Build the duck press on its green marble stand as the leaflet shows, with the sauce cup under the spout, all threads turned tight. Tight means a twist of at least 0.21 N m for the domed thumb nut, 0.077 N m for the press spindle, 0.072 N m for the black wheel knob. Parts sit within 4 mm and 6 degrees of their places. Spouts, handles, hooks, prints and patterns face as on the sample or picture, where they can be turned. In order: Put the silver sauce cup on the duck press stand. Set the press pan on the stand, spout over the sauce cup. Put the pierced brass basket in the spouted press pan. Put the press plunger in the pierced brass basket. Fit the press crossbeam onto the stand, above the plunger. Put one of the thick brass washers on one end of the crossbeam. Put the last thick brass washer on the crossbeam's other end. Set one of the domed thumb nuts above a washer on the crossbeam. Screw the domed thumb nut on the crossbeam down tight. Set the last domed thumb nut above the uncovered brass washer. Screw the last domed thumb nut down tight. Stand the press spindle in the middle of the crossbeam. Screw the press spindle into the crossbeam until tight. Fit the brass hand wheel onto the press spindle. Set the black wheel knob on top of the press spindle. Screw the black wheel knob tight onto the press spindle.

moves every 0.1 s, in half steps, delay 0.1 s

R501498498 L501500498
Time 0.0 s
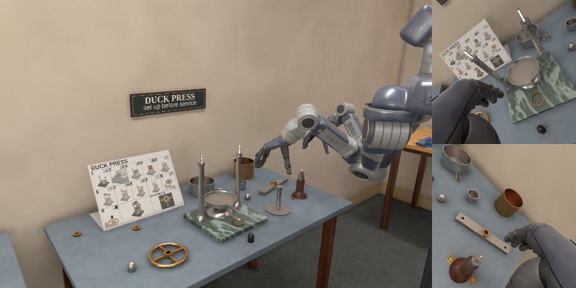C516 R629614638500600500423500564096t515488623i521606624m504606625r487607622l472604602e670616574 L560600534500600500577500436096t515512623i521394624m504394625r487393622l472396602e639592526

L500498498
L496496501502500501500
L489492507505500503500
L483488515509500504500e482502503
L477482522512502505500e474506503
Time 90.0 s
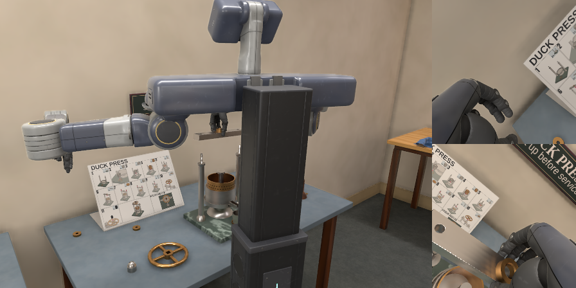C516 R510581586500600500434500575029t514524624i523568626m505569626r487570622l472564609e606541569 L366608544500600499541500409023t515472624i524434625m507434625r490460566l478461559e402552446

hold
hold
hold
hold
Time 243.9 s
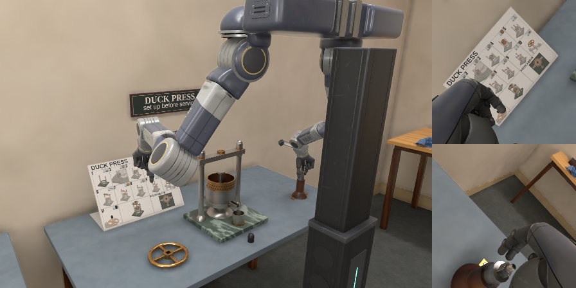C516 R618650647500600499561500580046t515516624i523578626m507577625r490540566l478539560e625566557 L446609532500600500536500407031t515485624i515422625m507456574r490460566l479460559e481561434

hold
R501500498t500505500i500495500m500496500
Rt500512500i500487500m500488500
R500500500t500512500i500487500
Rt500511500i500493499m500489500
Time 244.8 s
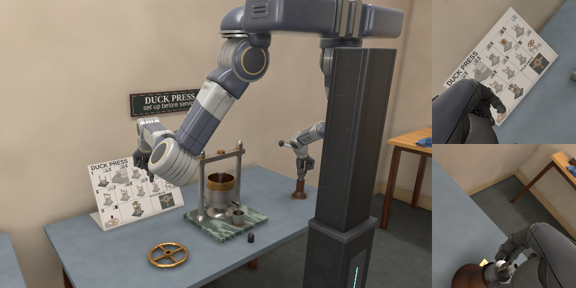C516 R618651647500600500561500580025t515524625i523564625m506565625r490540566l479539560e625566558 L446609532500600500536500407031t515485624i515422625m507456574r490460566l479460559e481561434

Rt502523493i499489497m500491497r500500497l501500497
Rt502523493m500490496r500500497l501500498
R501494498i498488497l500500498
R501478498t503524492i498488496r500500497l500500498e513498495
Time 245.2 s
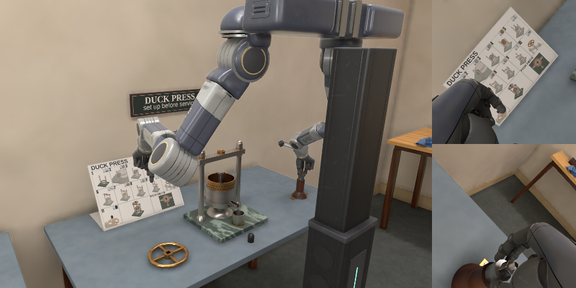C516 R618651647500600500561500580022t515527624i524564625m506565625r490540562l479539556e625566558 L446609532500600500536500407031t515485624i515422625m507456574r490460566l479460559e481561434

R501454498i498487496m500489496l500500498e519500487
R501426498t503527490i497486495m499487495r500501497l500501498e520500480
R499406496t503529489i497485495m499487494l500501498e520500480
R500394498t504530489m499486494r500501498l500501498e521498486
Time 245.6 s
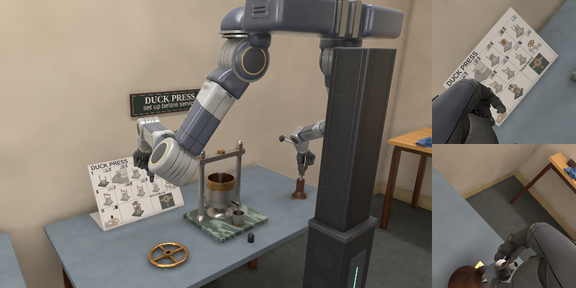C516 R618642647500600500561500580022t515528624i524564626m506565625r490540559l479540553e629567555 L446609532500600500536500407031t515485624i515422625m507456574r490460566l479460559e481561434

R501390498r500501498e519496493
R502388500t503529489m500487494l500501499e519490501
R500390498t503527490r499501499l500501499e519486510
R495392495500498500500e518484514
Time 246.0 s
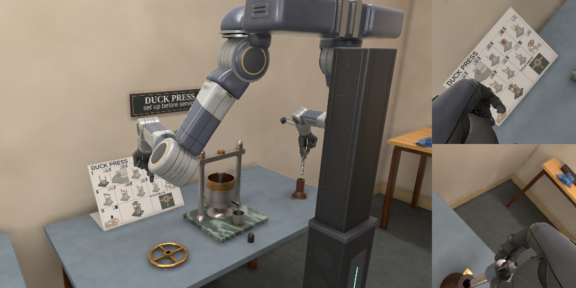C516 R618622647500600500561500579021t515528624i524564626m506565625r490541557l478541552e633566552 L446609532500600500536500407031t515485624i515422625m507456574r490460566l479460559e481561434

R487394489500494500500t503525491i498486495m500488495r499502499e518484514
R469404475500484500500i498487495m500489495e514490507
R448420460500474500500t503524492e508496498
R431440448500466500500i498487496e501504489
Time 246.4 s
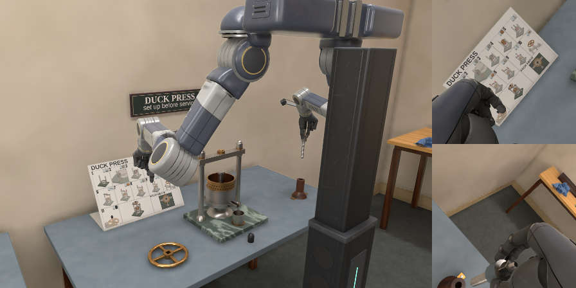C516 R614596644500600500556500583022t515528624i524564625m506565625r489543556l478542551e637563554 L446609532500600500536500407031t515485624i515422625m507456574r490460566l479460559e481561434

R421456442500462500500e498508486
R416464439500460500500t503526491m499488495e495508487
R416466439500460500500e494506491
R416468439500460500500e495504497
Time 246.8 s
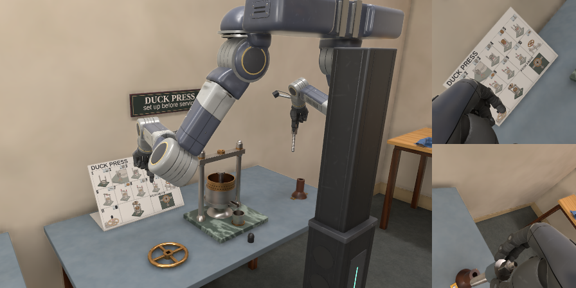C516 R598586632500600500531499595022t515528624i525564626m507565625r489543556l478542551e636565550 L446609532500600500536500407031t515485624i515422625m507456574r490460566l479460559e481561434

R416468439498460500500t503524491e496502507
R418470436498460500500e493498514
R418468438500460500500e493494520
R418468438500460500500e490492527
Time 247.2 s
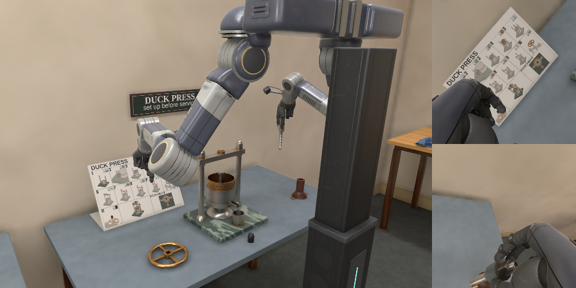C516 R579579619500600500500500600022t515528624i525564626m506565625r489543556l478542551e635565551 L446609532500600500536500407031t515485624i515422625m507456574r490460566l479460559e481561434

R418468438499460502500e485490537
R417470441498460500500t502526491i497486495e480488544
R415470443500460500500e472484553
R412472448500460500500e465480556
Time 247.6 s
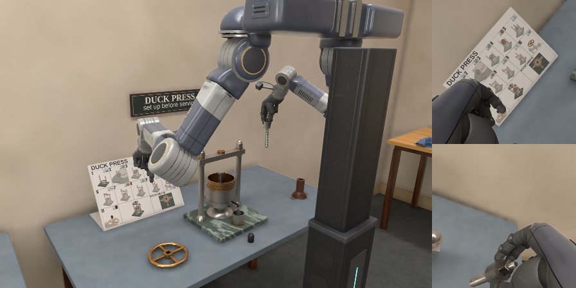C516 R563574607500600500473500596022t515528624i524564626m506565625r489543556l478542551e631563558 L446610532500600500536500407031t515485624i515422625m507456574r490460566l479460559e482561434

R407474452500460502500e455476559
R405478458500460502500e449474559
R402482465500462500500e443472558
R400486472500462500500e435470554
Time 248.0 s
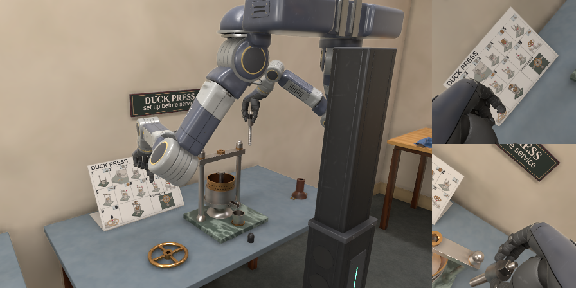C516 R540568594500600500442500581022t515528624i524564625m506565625r489543556l478542551e622558571 L446610532500600500536500407031t515485624i515422625m507456574r490460566l479460559e482561434

R401488476499462502500e435470544
R414494479499468502500e442474531
R430500483500474502500e454480520
R458510488500484502500e475494506
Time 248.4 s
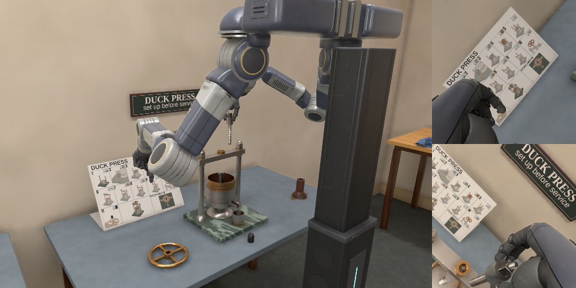C516 R518566589501600500422501562022t515528624i524564625m506565625r489543556l478542551e607552581 L446610532500600500536500407031t515485624i515422625m507456574r490460566l479460559e482561434

R486518495500494502500e495504495
R501514498
hold
hold
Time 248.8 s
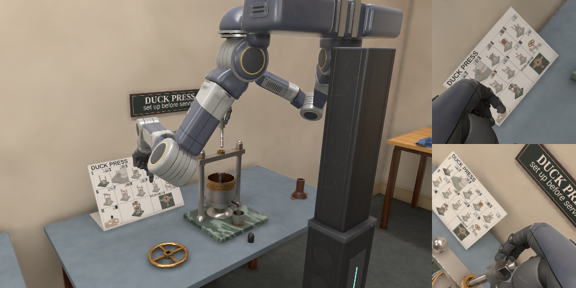C516 R512569587500600500417500556022t515528624i524564625m506565625r489543556l478542551e605551581 L446609531500600500536500407031t515485624i515422625m507456574r490460566l479460559e482561434

R502498501500500500500
hold
R502498500
R502506500500502502500
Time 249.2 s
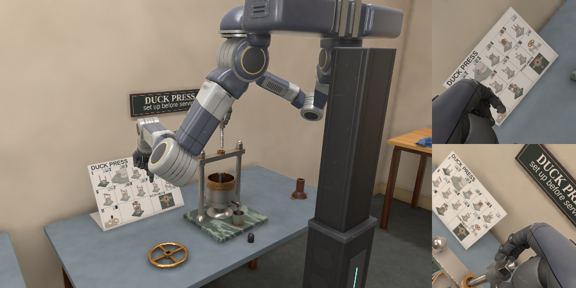C516 R512569587500600500417500556022t515528624i524564625m506565625r489543556l478542551e605551581 L446610532500600500536500407031t515485624i515422625m507456574r490460566l479460559e482561434

R502516501499504504500
R502532501499504504500
R504546499
R504554499
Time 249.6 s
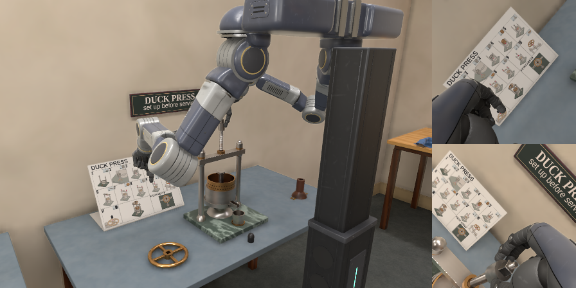C516 R512574588498600499418499558022t515528624i524564625m506565625r489543556l478542551e606555578 L446609532500600500536500407031t515485624i515422625m507456574r490460566l479460559e482561434

R502556500e515520478
R501550498e512516482
R501542498
R502528500
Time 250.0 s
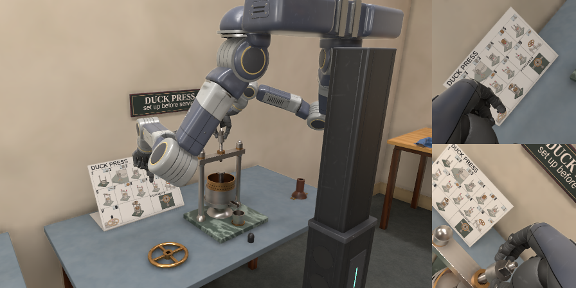C516 R512586588498600499418499558022t515528624i524564625m506565625r489543556l478542551e610559572 L446610532500600500536500407031t515485624i515422625m507456574r490460566l479460559e482561434

R504518499
hold
R502500500
hold
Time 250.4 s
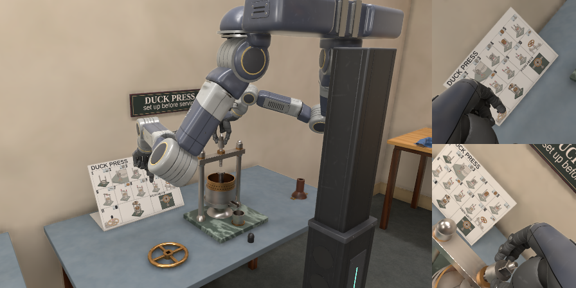C516 R512591588498600500418498558021t515528624i524564625m506565625r489543556l478542551e611561570 L446609531500600500536500407031t515485624i515422625m507456574r490460566l479460559e482561434

Rt504527490i498485495m500488494
Rt504526491i498486495m500488495
R502500500501502498500t503524492m500489496
R504498499501506496500t503523493i497487496m500490496
R504498499501508496500i497488496
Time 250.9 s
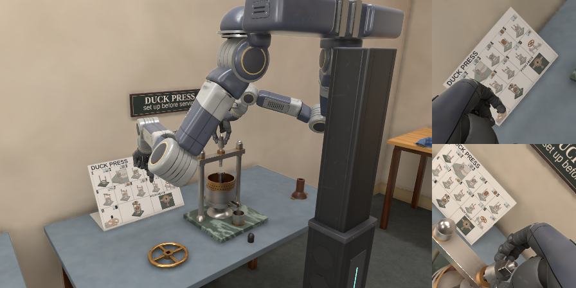C516 R512591588499600500419499558021t515527624i524563625m506564625r489543556l478542551e610561570 L446609532500600500536500407031t515485624i515422625m507456574r490460566l479460559e481561434

R504498499500518498500t502522493
R504498499500552500500t502522493i498488496m500491496
R504498499500586500500e435510488
R504498499500602500500
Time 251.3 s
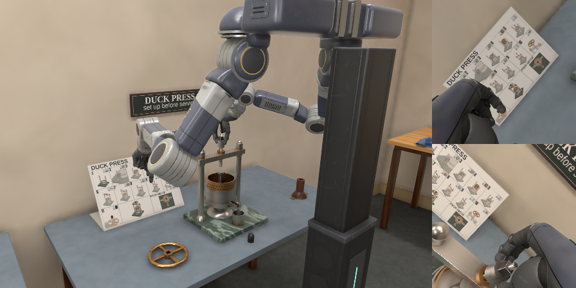C516 R512591588500600500427501568022t516527624i523564625m507565625r489543556l478542551e605563569 L446610531500600500536500407031t515485624i515422625m507456574r490460566l479460559e482561434

R502498500500604500500e408490497
R504498499502586500500t502521493
R504498499502564500500
R504498499500534500500t502521494
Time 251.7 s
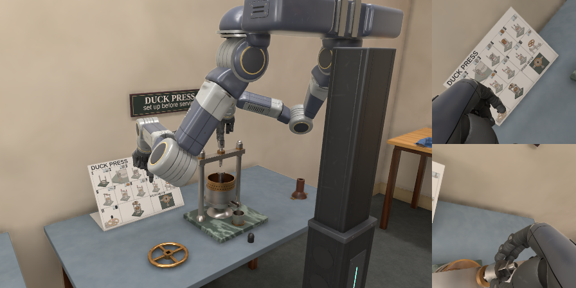C516 R512591588500600500492500600022t515527624i524564625m507565625r489543556l478542551e588562567 L446609531500600500536500407031t515485624i515422625m507456574r490460566l479460559e482561434

R504496499500510500500
hold
hold
R504500499498498500500t501516496i498491498m499493498
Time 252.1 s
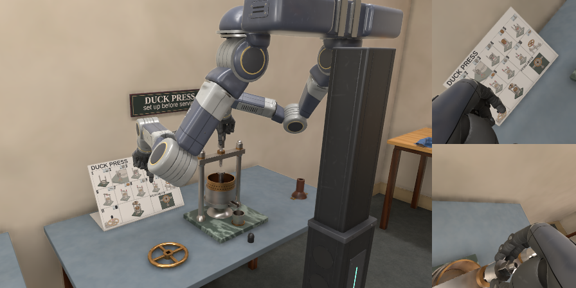C516 R512591588500600501515499599022t515527624i524564625m507565625r489543556l478542551e584561566 L446610532500600500536500407031t515485624i515422625m507456574r490460566l479460559e482561434

R504500499498494500500t500505499i499497499m500498499
R504500499500490500500t500499500i500501500m500501500
R504500499500482500500t500498500i500502500m501502500
R504500499500452500500t500497500i500503500m500503500e544506509
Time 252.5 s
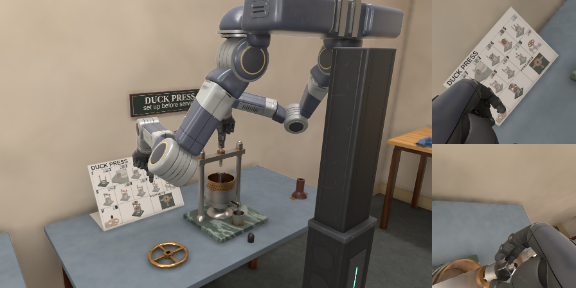C516 R512591588500600500510500599024t516526625i524565626m507566625r489543556l478542551e585561567 L446609531500600500536500407031t515485624i515422625m507456574r490460566l479460559e482561434

R504500499500418500500t500496500i500504500m500504500
R504500499500404500500t499495500i500506500m500505500r500498504l500498504e586508507
R504498499500400502500t500497500m500504500r500499504l500499503
R503498497499400502500t500499500r500498507l501498506e576488516
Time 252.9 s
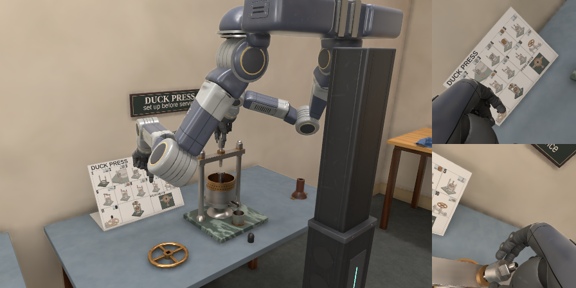C516 R512591588501600500458500591033t515522625i524570626m507570625r490543556l478541552e598563568 L446609531500600500536500407031t515485624i515422625m507456574r490460566l479460559e482561434

R501498498498400500500t500501500r500500504l501500503
R502498500500400500500r500500503l500500503
R502500501500402500500r500500502l500500502
R502498501498404500500r500500502
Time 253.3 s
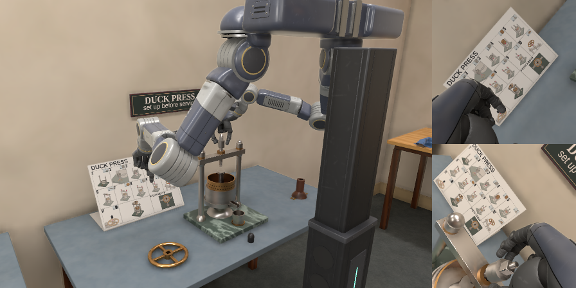C516 R512591588501600500411501545036t515521625i524572626m507572625r490541562l478540557e612558574 L446609531500600500536500407031t515485624i515422625m507456574r490460566l479460559e482561434

R502498500499404502500
R500496500499404502500r500500501l501500501
R500496500498402500500r500499501
R500498498500400500500
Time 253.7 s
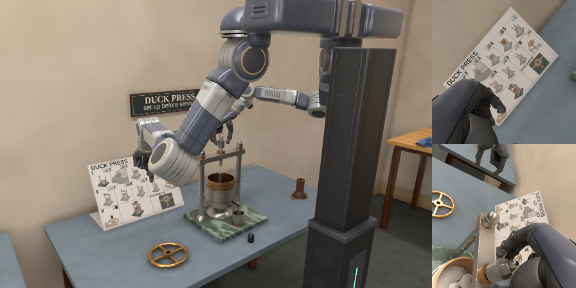C516 R512592588501600500406501465036t515521625i524572626m507572625r490541565l478540559e610548583 L446609532500600500536500407031t515485624i515422625m507456574r490460566l479460559e482561434

R500498498500400502500r500499501l500499501
R501498498498400500500e402448519
R501498498500400500500
R501498498500400502500
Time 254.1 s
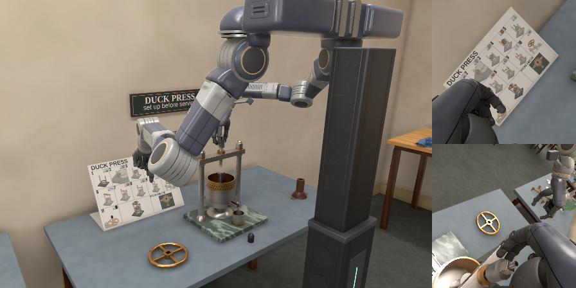C516 R512591588501600500457500410036t515521625i524572626m507572625r490540566l478539560e592538589 L446609532500600500536500407031t515485624i515422625m507456574r490460566l479460559e482561434

R501498498500404500500
R501498498500418500500
R504498499500438500500
R504500499500466500500
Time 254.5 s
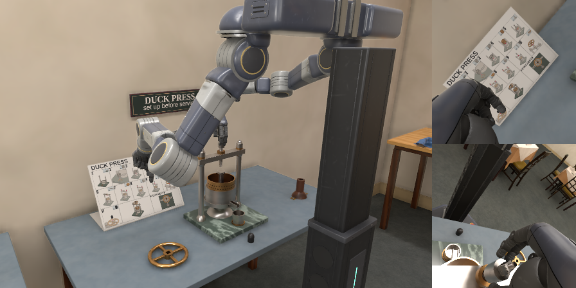C516 R512591588500600500519500402036t515521625i524572626m507572625r490540566l478539560e570529585 L446610532500600500536500407031t515485624i515422625m507456574r490460566l479460559e482561434

R504500501502488500500
hold
hold
hold
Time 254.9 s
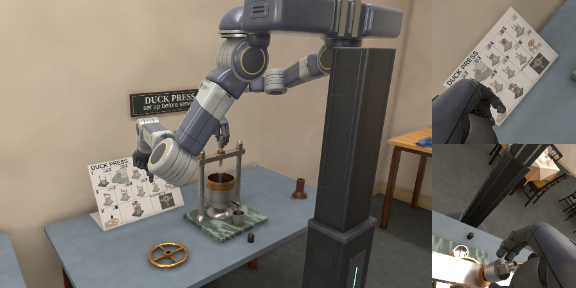C516 R512591588501600500541500409036t515521625i524572626m507572625r490540566l478539560e566528583 L446609531500600500536500407031t515485624i515422625m507456574r490460566l479460559e482561434

R503498497
R503500497500502500500t500508500i500494500m499493501e500496500
R505502497500504502500t500511500m499489501e503496505
R505500497500506502500t500505500i500494500m500493500
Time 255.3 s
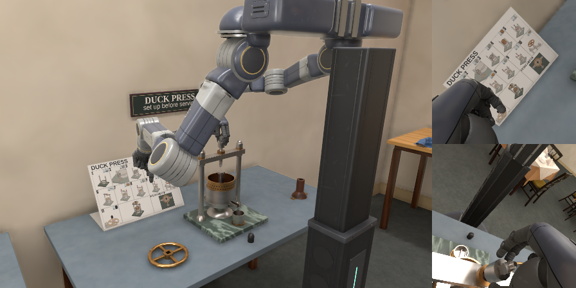C516 R512591588501600500540500408033t515523625i524571626m507571625r490540566l478539560e566527584 L446610531500600500536500407031t515485624i515422625m507456574r490460566l479460559e482561434

R505500497498510500500t500499500i500493500
R503500497498528500500t501508498i499496499m500496498l501500499
R504500499500564500500t502518495i499494498m499493497r500500497l501501497
R506500499500590500500t502520494i499494497m499492497
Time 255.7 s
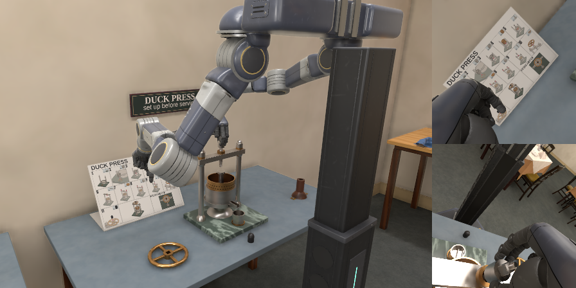C516 R512592588500600500529500404025t515525625i524565626m507565626r490540566l478539560e570529585 L446610531500600500536500407031t515485624i515422625m507456574r490460566l479460559e482561434

R506498499500598502500r500500497l501500497e605544516
R505498497500600502500t503520494i499492498m500492497r500500497l501500498
R505498497498600500500t503521493i498490497m500490496l501500498
R505496497498600500500t504522493r500500497l500500498e591542483
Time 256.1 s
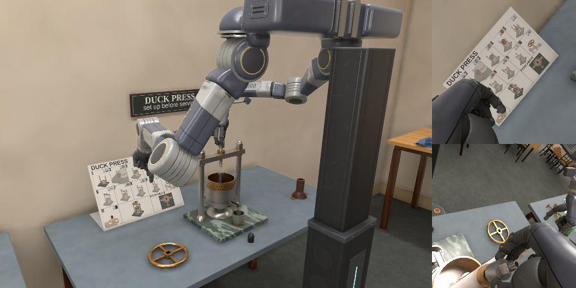C516 R512592588500600501459501409022t514528624i524565625m506565625r490540562l479539556e592538589 L446610532500600500536500407031t515485624i515422625m507456574r490460566l479460559e482561434

R503496495500598500500l500500498
R503498495500598500500r500501497l500500498
R503496495500596500500
R503496495500594500500r500501498l500501498
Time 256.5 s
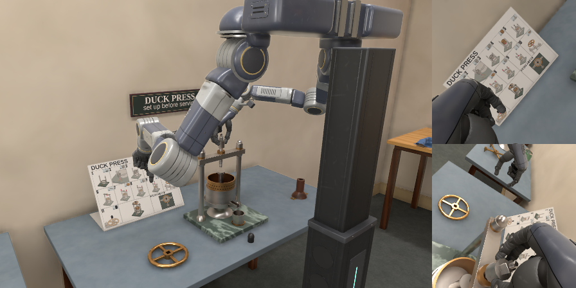C516 R512592588500600500407500462022t514528624i523565625m506565625r490540559l479539554e610548584 L446609532500600500536500407031t515485624i515422625m507456574r490460566l479460559e482561434

R503496495500594500500
R503496495502596500500
R503496495502598500500i499489497r500501499l500501499
R501496496502598500500e450536467
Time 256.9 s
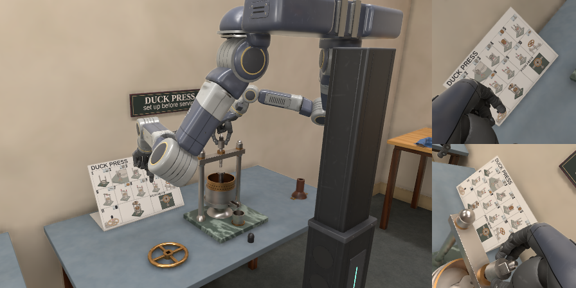C516 R512592588500600499403500524022t515528624i524566625m506565625r490541557l478540552e614556575 L446609532500600500536500407031t515485624i515422625m507456574r490460566l479460559e482561434

R501496496502598500500
R501496496502600500500r500501499e418510488
R501496498500600500500
R501494498500594498500
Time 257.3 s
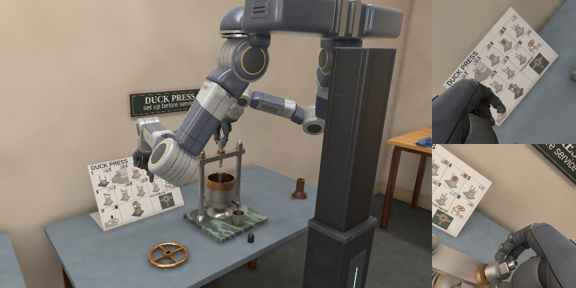C516 R512592588499600499454500589022t515528624i524566625m506565625r490542556l478541551e601563569 L446609532500600500536500407031t515485624i515422625m507456574r490460566l479460559e482561434

R501494498501578498500
R501494498501556498500e442484500
R501494498502528500500
R501494498t503521494r499501500l500501500
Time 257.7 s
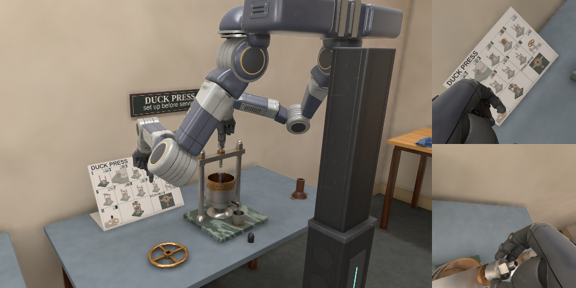C516 R512592588499600500511501599022t515528624i524566625m506565625r490542556l478541551e586561567 L446610532500600500536500407031t515485624i515422625m507456574r490460566l479460559e482561434

Rt503520494
Rt503517495i498491497m500492497
Rt503515496i498492498
hold
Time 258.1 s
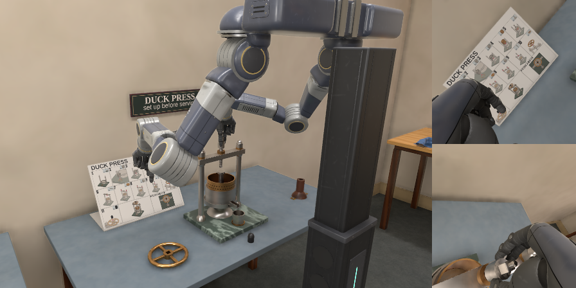C516 R512592588499600500515500599022t515528624i524566625m506565625r490543556l478542551e584561567 L446609532500600500536500407031t515485624i515422625m507456574r490460566l479460559e482561434

R503492497t503516495
R504490499t503519494i499490497m500491497
Rt503521493i498488496m500490496
R502492500500500500500t502522493m500489496
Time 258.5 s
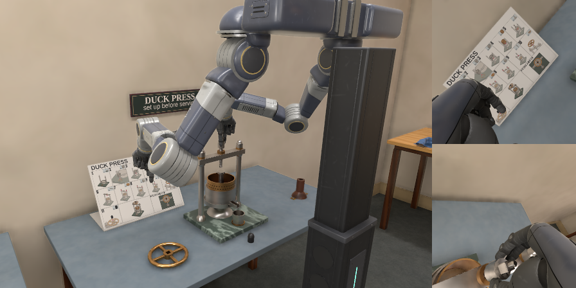C516 R512592588500600500514500599023t516528624i524566626m506565626r489543556l478542551e585561567 L446610532500600500536500407031t515485624i515422625m507456574r490460566l479460559e482561434

hold
Rt502521493i499489497m499490496
R503492497500498500500t501510497i499495498m500495498
R503494497500496500500t500499500i500501500m500501500
R501494498500494500500t500498500i500502500m500502500
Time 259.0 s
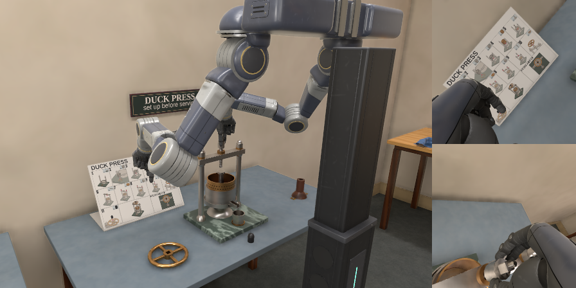C516 R512592588500600500513500599023t516527624i524566625m506565626r489543556l478542551e584561567 L446610532500600500536500407031t515485624i515422625m507456574r490460566l479460559e482561434

R503494497500490500500t500497500i500503500m500503500
R504498499500464500500t500497500i500503500m500503500
R504502499500426500500t500495500i500505500m500506499r500499502l501499502e568510509
R504502499500404500500i500503500m500505499r500497504l500499502
